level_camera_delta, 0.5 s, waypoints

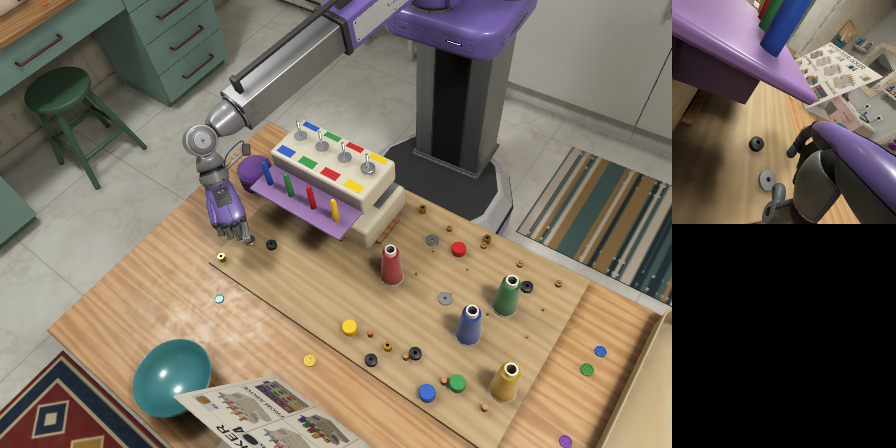R -325 988 694, 2 100 -5, 35 -6 -93, 19, tips 17 21 105, 17 75 105, 6 37 86, -9 31 78, -18 32 70. Base. Camera 1037, -9 81 58, 99 11 0

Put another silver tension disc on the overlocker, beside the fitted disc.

R501541499t500500500i500500500m500500500r500500499l500500501
